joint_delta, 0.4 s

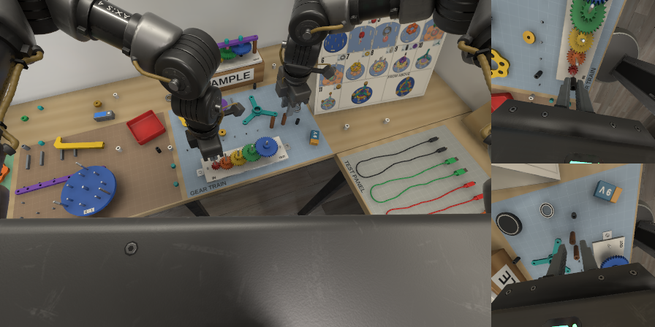R joints 97 13 -120 88 -62 8 -123, 550 -133 84, 0 0 -100, -95 -31 0, 27. L joints 97 9 -114 122 -67 -5 128, 388 87 97, 0 0 -100, -95 -30 0, 12. Torso joints 776. Base. Camera 110 0 630, 42 0 -91, -1 -100 0

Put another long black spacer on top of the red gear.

R461495488471525479487500 L459495480472509463477489
